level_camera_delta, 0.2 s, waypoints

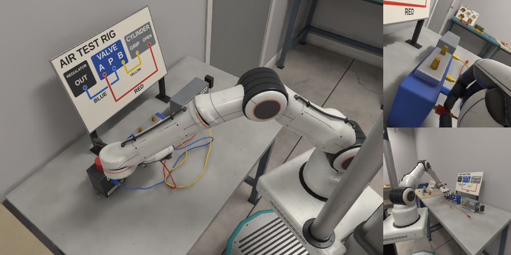R -139 902 688, -1 97 26, 60 -20 78, 0, tips 25 51 155, 27 79 157, 9 64 90, -15 61 80, -31 59 73. Base. Camera 957, 0 74 68, 100 0 0

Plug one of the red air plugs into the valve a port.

R498500502500500500500t503519490i503481488m500500500r500500500l501500501 B500500500
